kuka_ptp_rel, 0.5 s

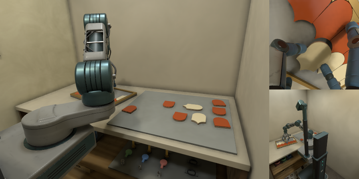R joints 40 -71 42 79 -9 54 -39, 586 177 45, 2 12 -99, 22 97 12, 51, tips 0 -35 156, 98 0 156, 0 35 156, -97 0 156. Torso joints 587. Base. Camera -218 -453 379, 84 43 -33, 43 -90 -5

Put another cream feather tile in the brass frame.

PTP_REL {A1 0.25, A2 -0.49, A3 0.92, A4 0.86, A5 0.40, A6 -1.78, A7 -0.24}
GRIP(36.6)
